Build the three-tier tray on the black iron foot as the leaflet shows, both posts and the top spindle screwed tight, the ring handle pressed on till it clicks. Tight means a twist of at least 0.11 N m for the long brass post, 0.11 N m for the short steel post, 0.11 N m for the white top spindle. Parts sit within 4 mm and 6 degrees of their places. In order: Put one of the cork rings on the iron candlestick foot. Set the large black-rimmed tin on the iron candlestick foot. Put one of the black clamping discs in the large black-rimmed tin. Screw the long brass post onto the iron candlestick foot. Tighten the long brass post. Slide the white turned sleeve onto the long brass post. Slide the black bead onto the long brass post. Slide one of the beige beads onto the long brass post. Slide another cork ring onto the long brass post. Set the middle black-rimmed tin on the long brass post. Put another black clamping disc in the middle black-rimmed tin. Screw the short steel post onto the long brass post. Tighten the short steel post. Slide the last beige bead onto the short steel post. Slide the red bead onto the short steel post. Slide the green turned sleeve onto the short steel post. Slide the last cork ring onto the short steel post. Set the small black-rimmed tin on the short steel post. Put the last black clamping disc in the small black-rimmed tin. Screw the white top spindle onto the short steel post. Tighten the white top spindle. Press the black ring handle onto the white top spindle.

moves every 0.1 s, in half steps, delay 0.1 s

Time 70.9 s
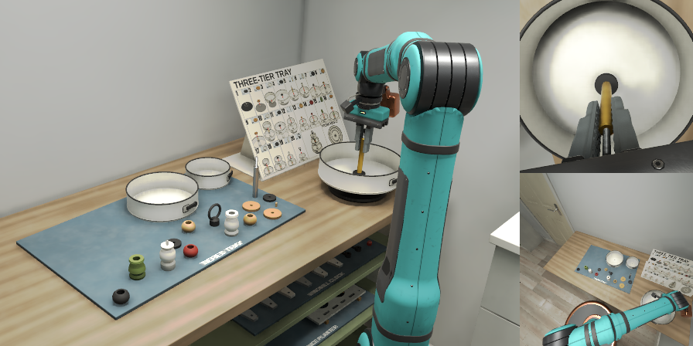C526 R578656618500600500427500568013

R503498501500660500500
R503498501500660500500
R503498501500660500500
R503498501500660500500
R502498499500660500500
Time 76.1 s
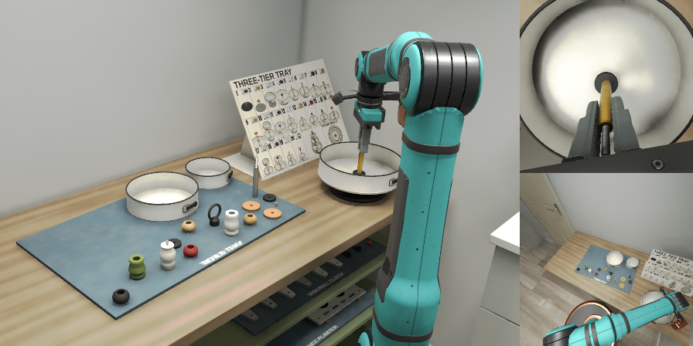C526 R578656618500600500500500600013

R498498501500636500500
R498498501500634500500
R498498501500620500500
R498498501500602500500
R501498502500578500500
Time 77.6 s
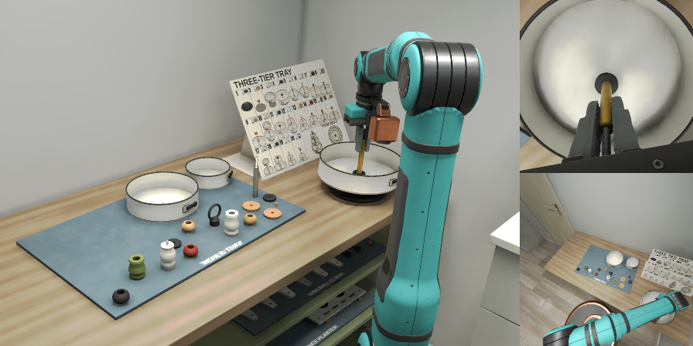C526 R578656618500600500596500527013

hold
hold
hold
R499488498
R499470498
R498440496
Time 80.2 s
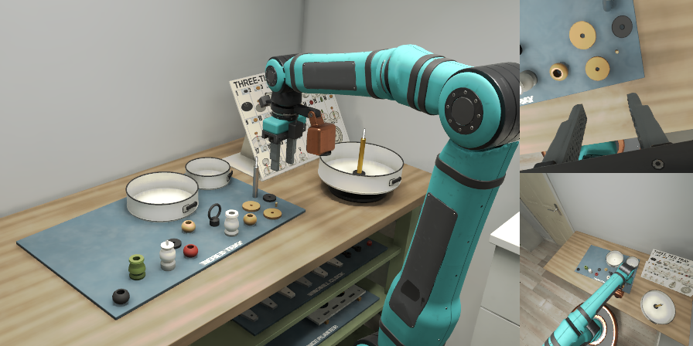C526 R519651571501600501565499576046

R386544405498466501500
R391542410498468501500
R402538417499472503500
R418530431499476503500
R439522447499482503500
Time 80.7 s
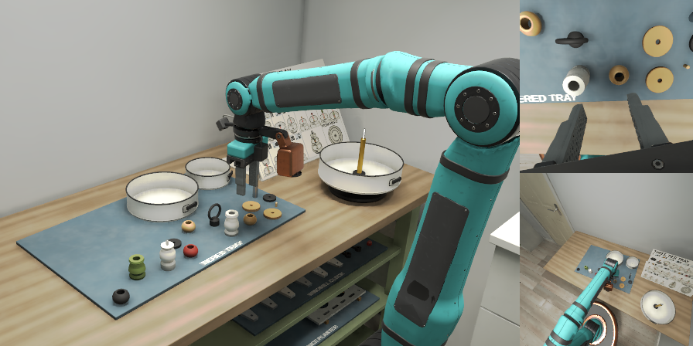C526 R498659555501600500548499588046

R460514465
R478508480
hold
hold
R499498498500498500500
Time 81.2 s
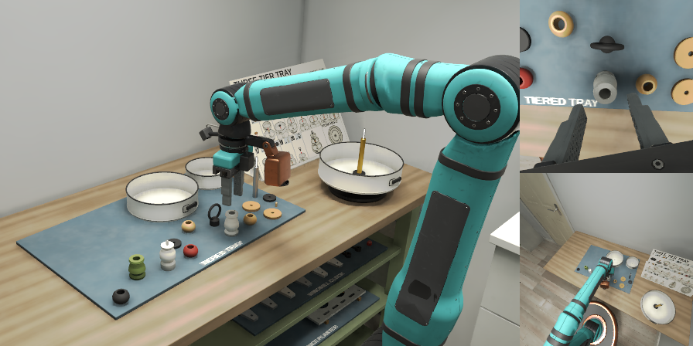C526 R491661549500600500543500590046

hold
hold
hold
R501508497
R501522497
R501538497
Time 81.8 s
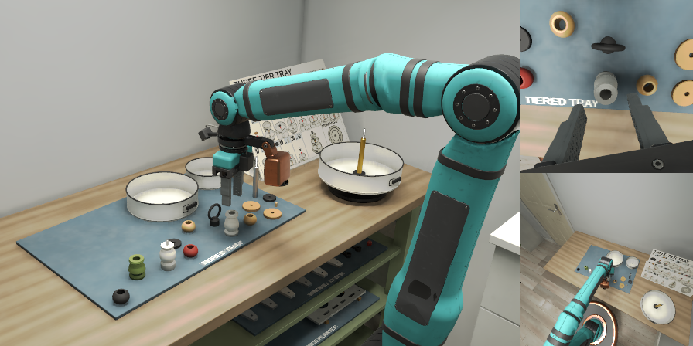C526 R491662549500600500542500591046

R501550497
R501550497
R503542496
R502526499
hold
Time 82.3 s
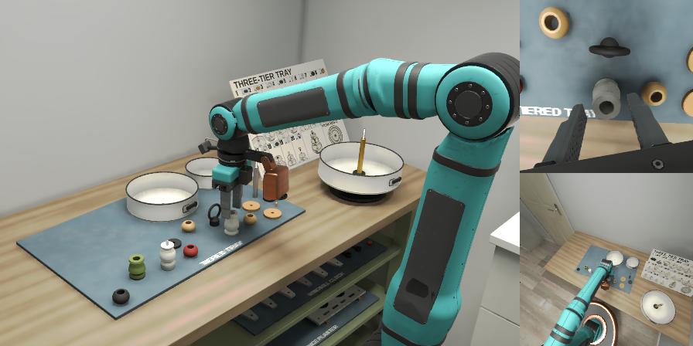C526 R491670549500600500542500591046

R502504499
hold
hold
R502498499500500500460
R502498499500500500460
R502498499500500500460
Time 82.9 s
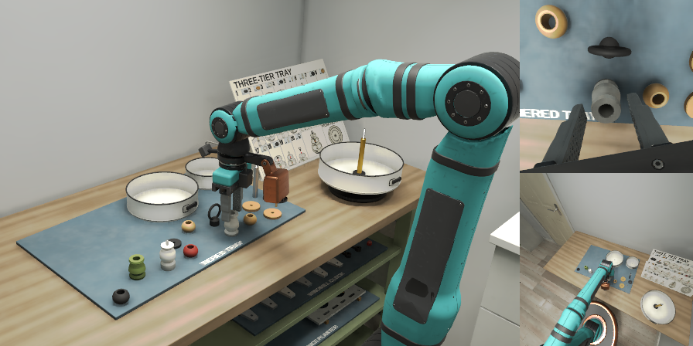C526 R491672549500600500542500591044

R501498497500500500490
R502494499500500500490
R504478500500500500490
R509458504
R517430511501498502500
R529412520500496500500
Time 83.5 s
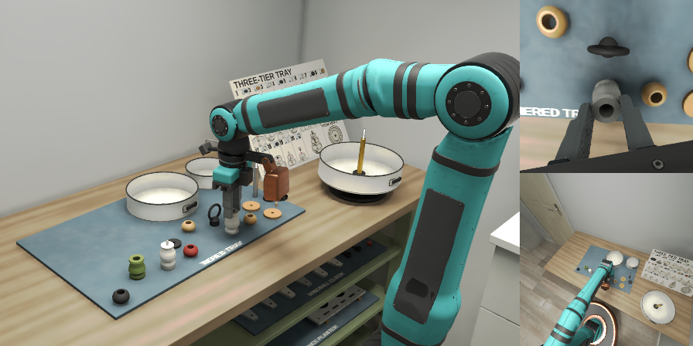C526 R491670549500600500542500591029

R550412536500492500500
R570420553500488500500
R591432569500484500500
R605436579500482500500
R615438585502482499500
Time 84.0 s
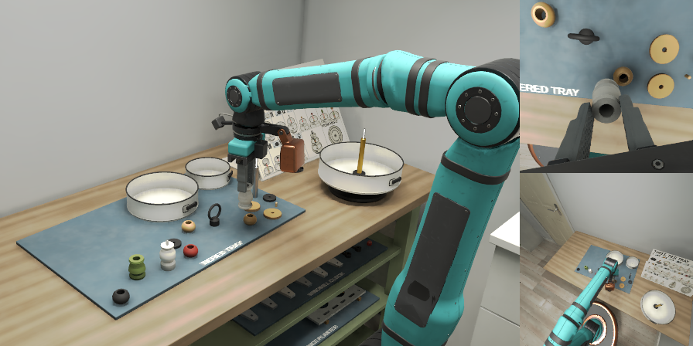C526 R501655556500600499537501593029

R619440587502482499500
R620440589502482499500
R621440591502482499500
R621440591501480497500
R621440591503480496500
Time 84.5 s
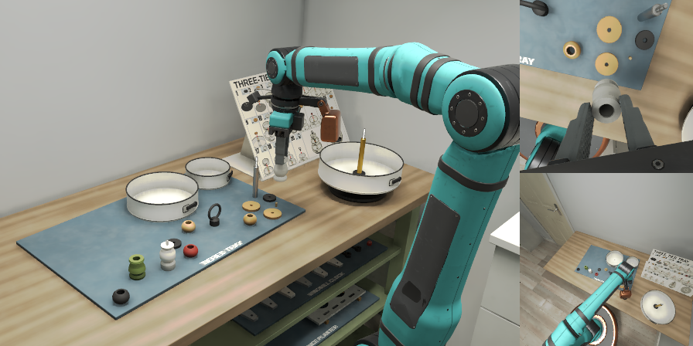C526 R522644573499600499525501597029

R621440591503480496500
R621440591502480499500
R621438591502482499500
R621438591502482499500
R621440591501482497500
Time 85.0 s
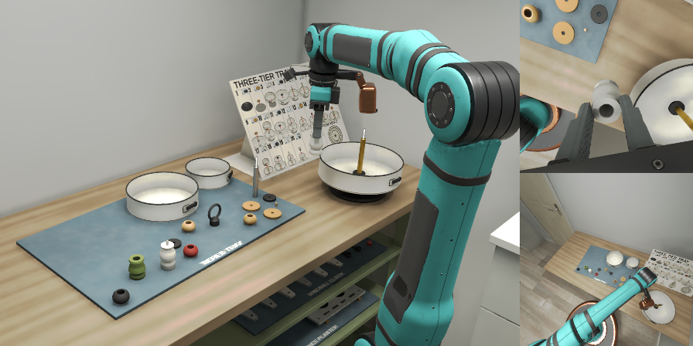C526 R544633590499600500512501599029

R621440591501480497500
R621442591501480497500
R620446589502480499500
R612464582502482499500
R600482573502484499500
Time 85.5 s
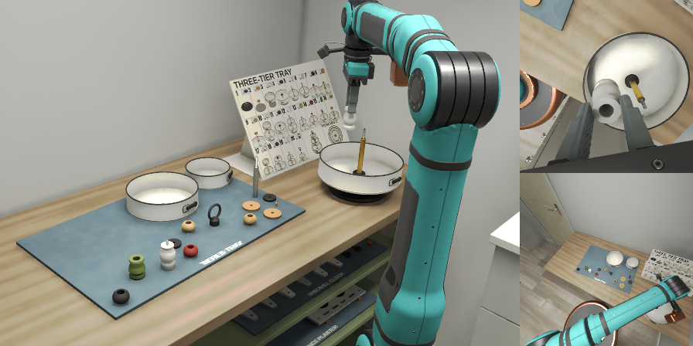C526 R567622607499600500500500600029

R579500559501488497500
R556506544501490497500
R535508526
hold
hold
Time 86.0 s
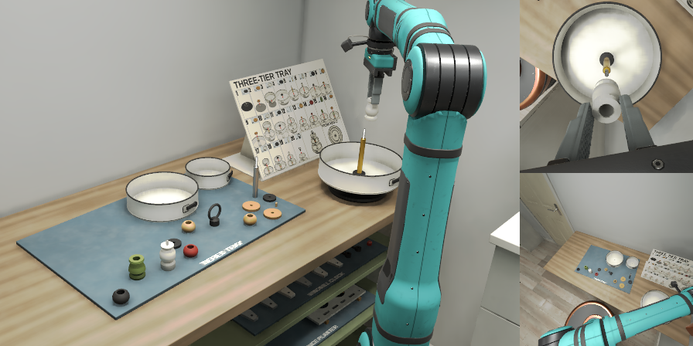C526 R581620618500600500491500600029

hold
R499498498
hold
R496500497
R486508496
R477522495
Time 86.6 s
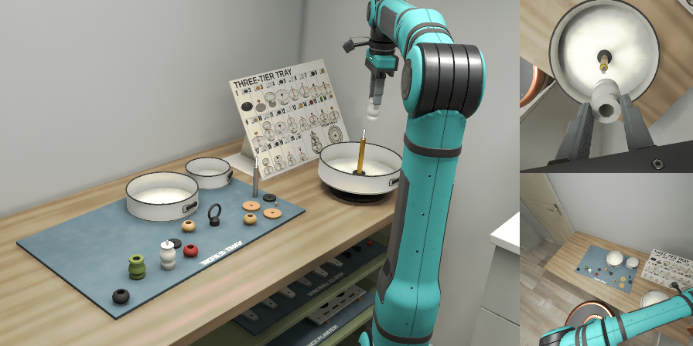C526 R582621618500600500491500600029

R472536495
R475548496
R482554496
R489556497
R496546497
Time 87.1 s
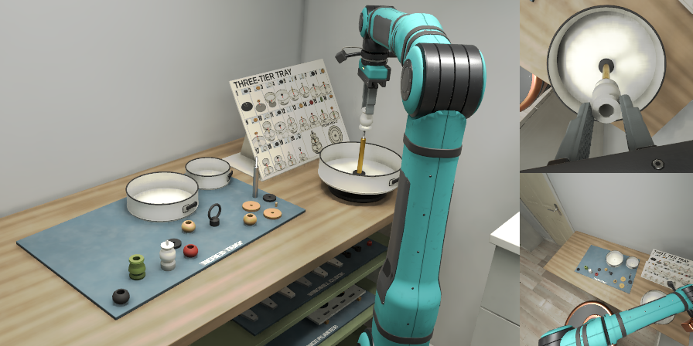C526 R578629618500600500491500600029

R499538498
R499536498
R499544498
R499564498
R501584497
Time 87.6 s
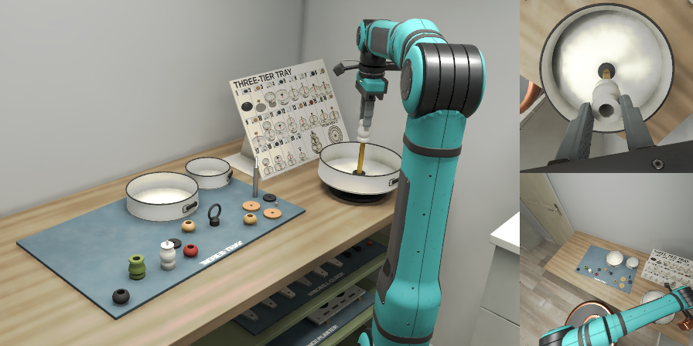C526 R578637618500600500491500600029

R501602497
R501608497
R499596498
R499576498
R499546498
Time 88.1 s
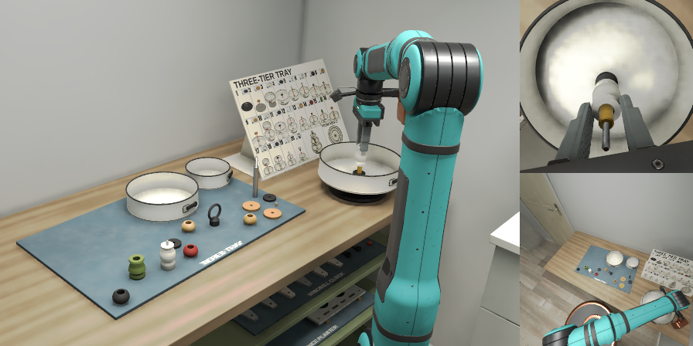C526 R578656618500600500491500600029

hold
R499508498
hold
hold
hold
R499498498500500500516
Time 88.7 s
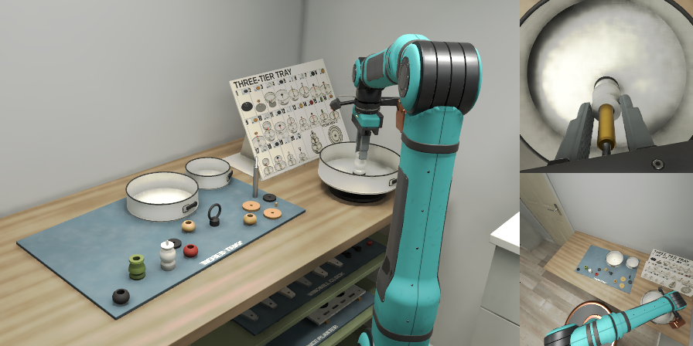C526 R578660618500600500491500600029

hold
hold
hold
R501486497
R501468497
R498436496
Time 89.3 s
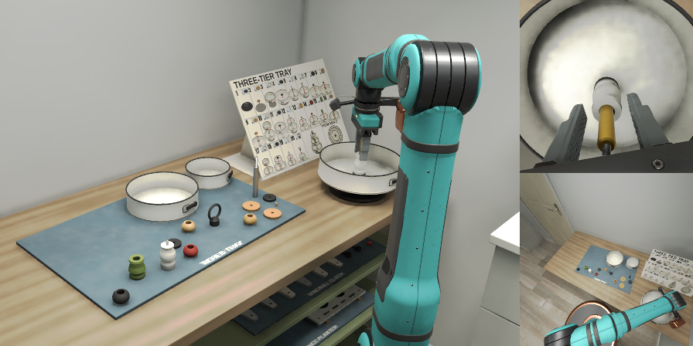C526 R577660618500600500491500600045

R497402495
R493378492
R491366489
R482380480
R468406467
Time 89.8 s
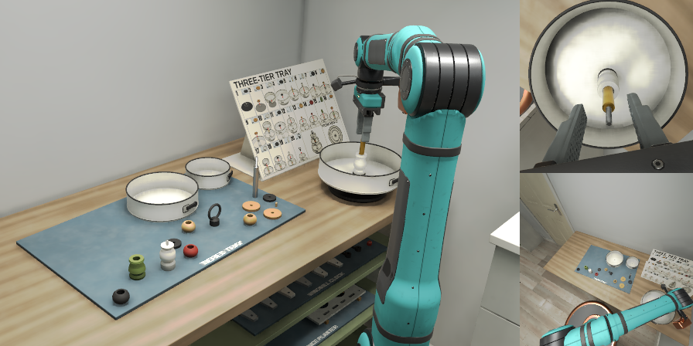C526 R577644617500600500491500600045

R448440447498498501500
R425474423
R406498404501496502500
R394514392501496502500
R390520387501496502500
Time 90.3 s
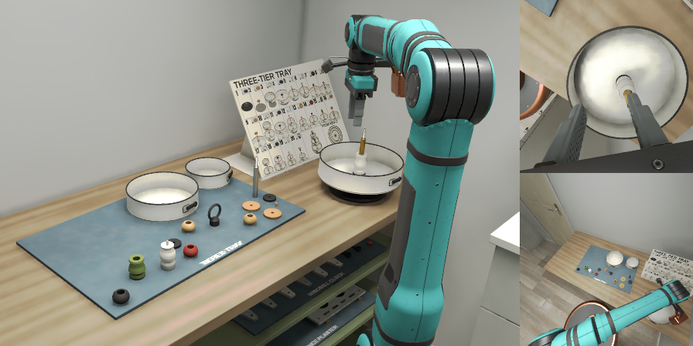C526 R567632607500600500490500600045

R389524386500496500500
R388526384498496501500
R388526384498494501500
R388526384
R388526384
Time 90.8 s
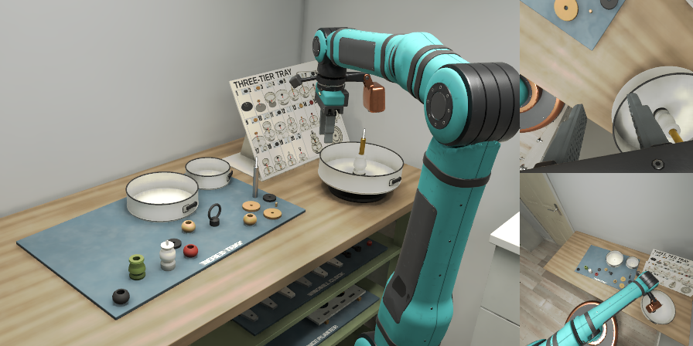C526 R546637587501600500488500599045

R386524385499496503500
R386524385499496503500
R386524385499494503500
R388524384
R388526384498494501500
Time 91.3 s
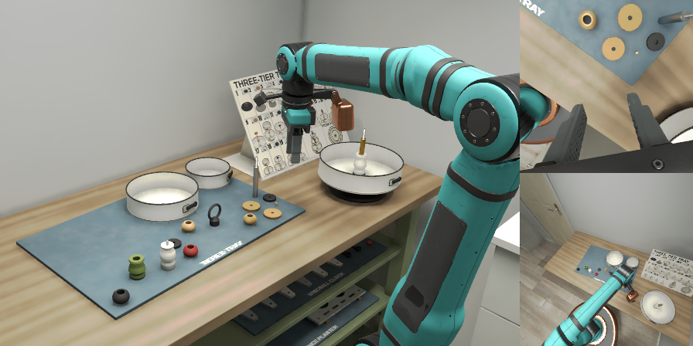C526 R524642566501600500485500599045

R388526384
R386526385498496501500
R385526383499496503500
R385524383499496503500
R385526383499496503500
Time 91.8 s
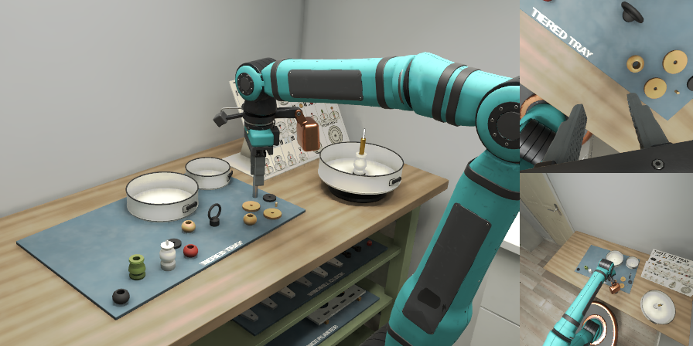C526 R503647545501600501482500598045

R387526382498494501500
R385526383
R385526383498494501500
R386524385
R386526385499496503500
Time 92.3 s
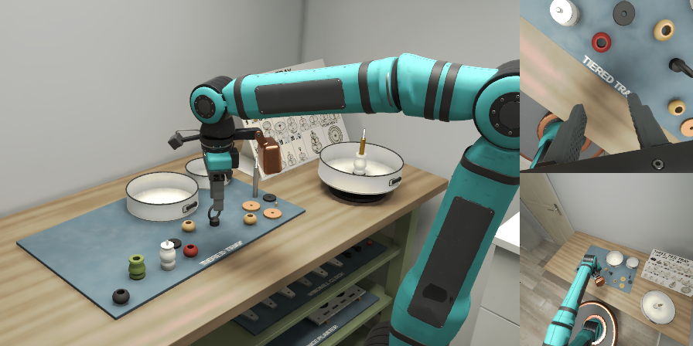C526 R482652523501600501479499598045

R385524383499496503500
R387528382498496501500
R388532384498494501500
R390538387
R392544391
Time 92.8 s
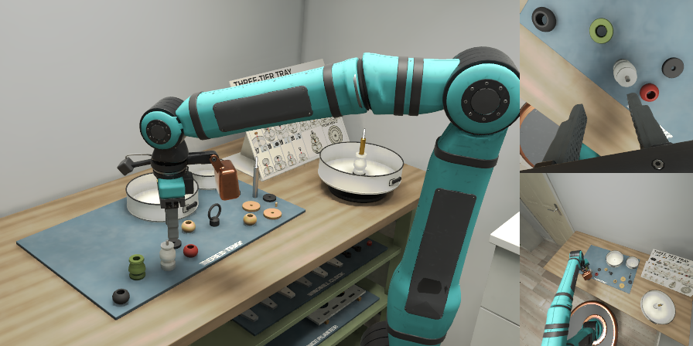C526 R460657502501600501477499597045

R404552400496496502500
R419560415
R440562437
R460556456
R477542474
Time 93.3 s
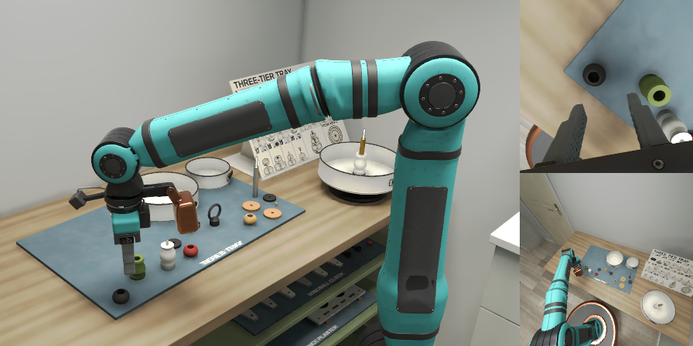C526 R443667485501600500474500597045

R488524486
hold
R498502496
hold
hold
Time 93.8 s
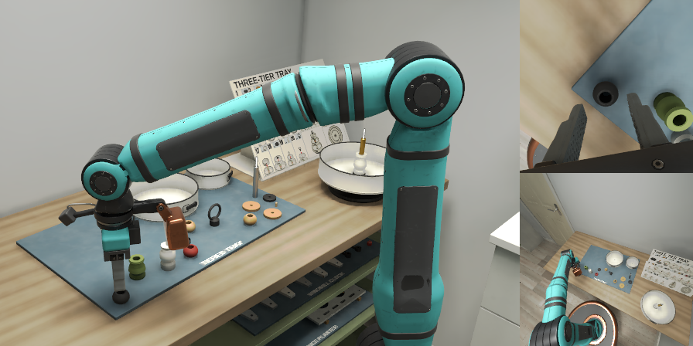C526 R439672482500600500474501597045

hold
R502510499
R504522498
R504538498
R503548496
R501548497
R501542497
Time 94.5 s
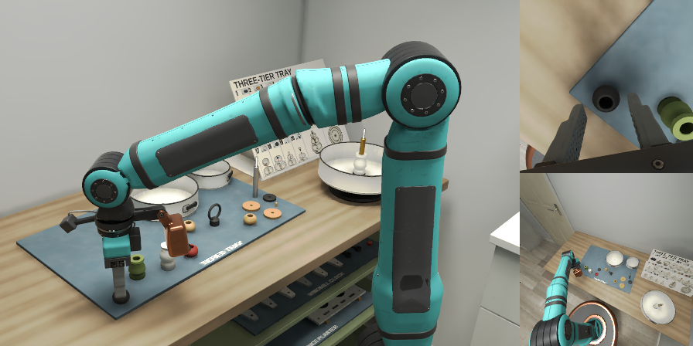C526 R439677482500600499474501597045

R502528499
hold
hold
hold
hold
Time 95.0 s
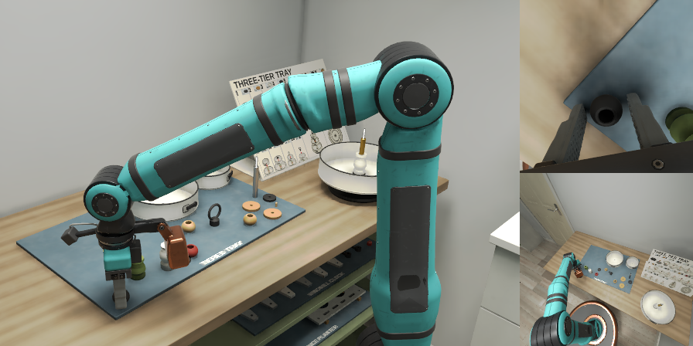C526 R439683482500600499474501597045

R502498499502498499460
R502498499502498499460
R501498497501500502463
R501498497501500502500
R504494498
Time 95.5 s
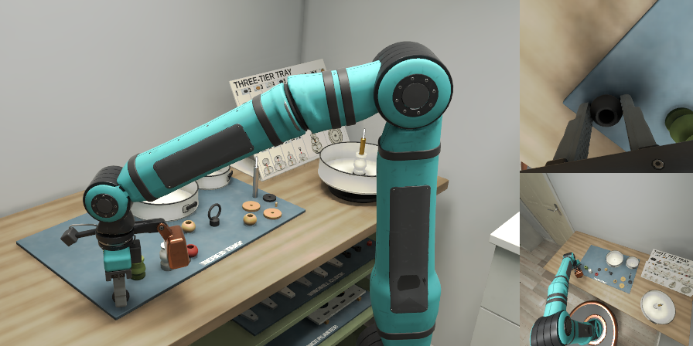C526 R439683482500600500474500597032

R504478500500500500500
R507456505
R512424509
R520402516
R531398526
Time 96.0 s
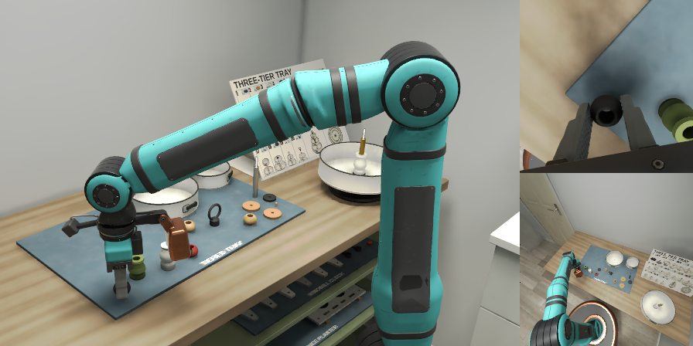C526 R440676482500600500474500597032

R544410538
R562424559
R582438578
R600446593
R609454602
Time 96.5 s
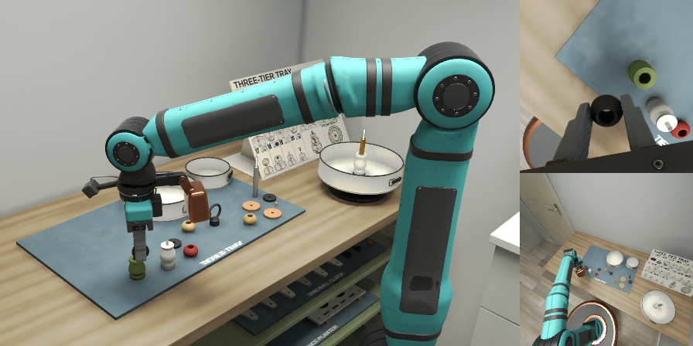C526 R450661492500600499474501596032

R613460605
R615464608
R615468608
R616470610
R616472610
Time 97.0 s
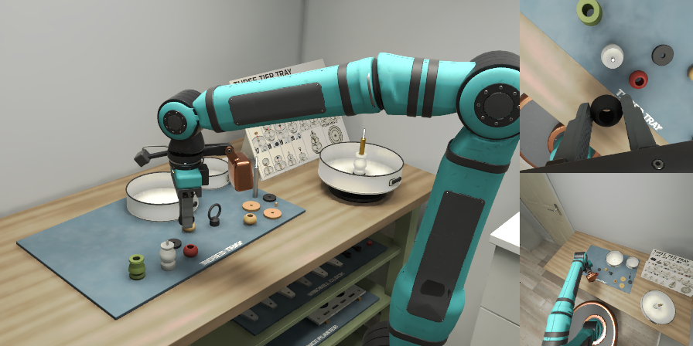C526 R471654512499600499474501596032

R617472612
R617472612
R617472612
R616472610
R616472610
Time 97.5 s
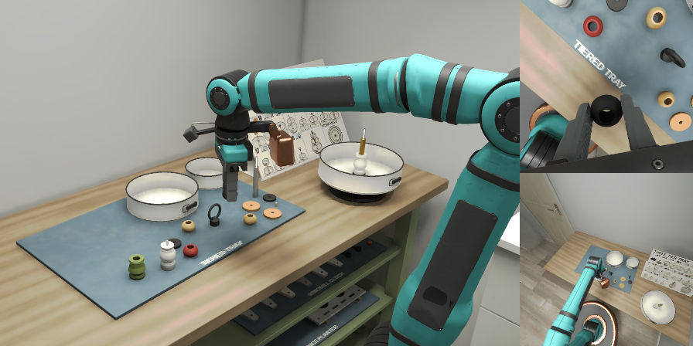C526 R493649533499600499474501596032

R616472610
R616472610
R617470612
R617470612
R617470612
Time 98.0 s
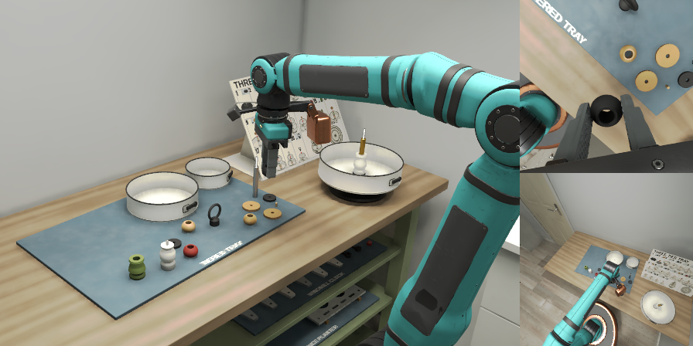C526 R514644553499600499474501596032

R616472610
R617472612
R615472612
R617472612
R617472612
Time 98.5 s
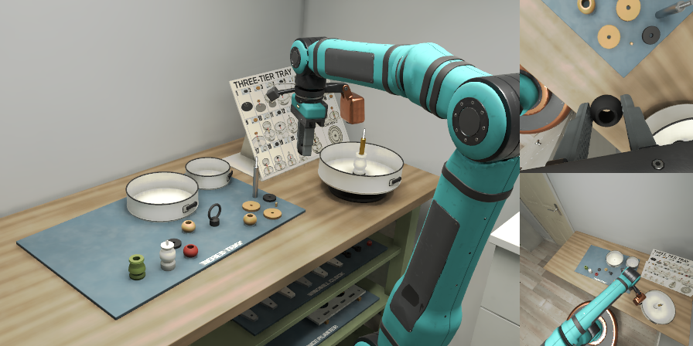C526 R535639574499600499474500596032

R617472612
R617472612
R617472612
R617472612
R617474612
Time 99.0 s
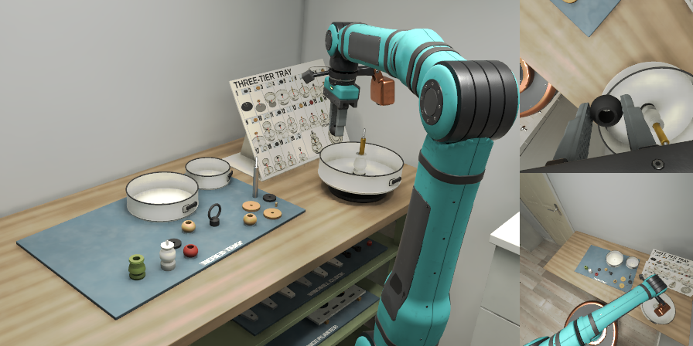C526 R557633595499600499474500597032

R613476609
R605486602
R593496590
R573504569
R553508551
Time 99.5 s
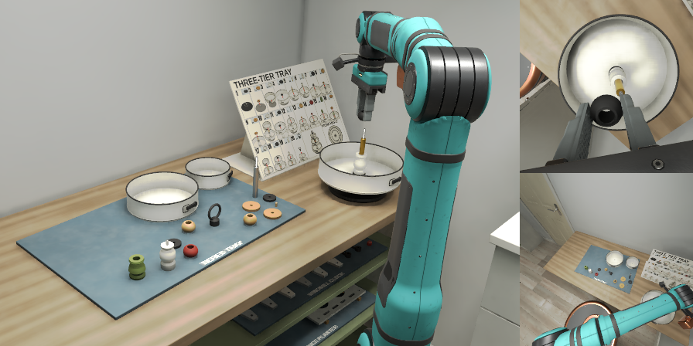C526 R577630614499600500474500597032

R532508528
hold
hold
hold
R500498500
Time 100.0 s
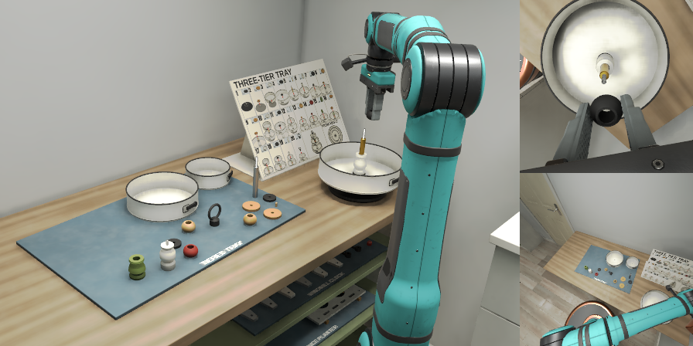C526 R582632619500600500474500597032

hold
R497500499
R489508497
R480520493
R475534491
R476546490
R483554494
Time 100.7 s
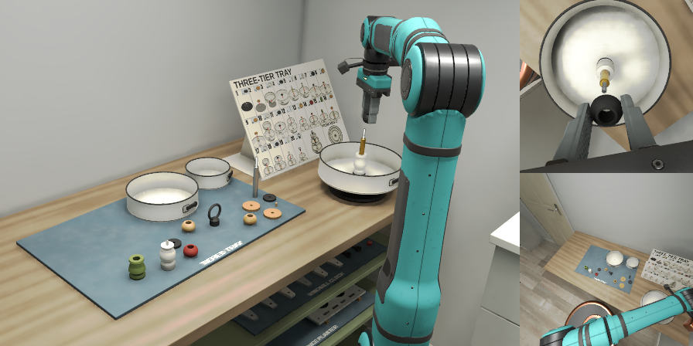C526 R579635618500600500474500597032

R491556496
R496548497
R498538496
R499530498
R499530498
